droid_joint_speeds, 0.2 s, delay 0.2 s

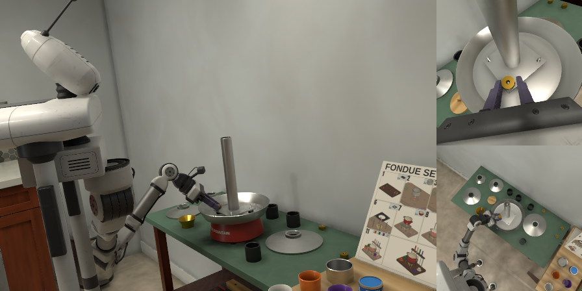R joints -113 42 62 122 109 88 19, 587 343 118, 72 -9 -69, -13 -99 -1, 30. Torso joints 564. Base. Camera 343 -1229 652, 17 97 -19, 97 -20 -11

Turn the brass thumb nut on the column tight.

[0.00, 0.00, 0.00, 0.00, 0.00, 0.00, 0.00, 0.73, 0.000, 0.000, 0.000, 0.00]
